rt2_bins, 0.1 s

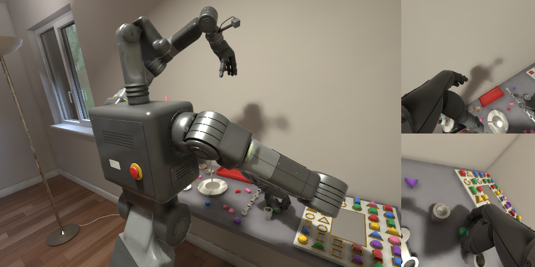R 379 -286 27, 0 0 -100, 54 -84 0, 30, tips 15 24 125, 23 70 125, 6 70 125, -10 40 66, -21 39 60. L 420 -66 591, 0 0 -100, -100 0 0, 96, tips 15 12 123, 21 -106 124, 4 -106 125, -13 -107 122, -28 -104 102. Base. Camera -379 -496 608, 76 58 -29, 58 -81 -9

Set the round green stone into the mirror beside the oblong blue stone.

0 128 128 126 128 128 128 197 128 129 128 128 127 128 128 127 128 128 128 128 128 128 128 128 128 128 128 128 128 0 128 128 128 128 128 128 128 128 128 128 128 128 128 128 128 128 128 128
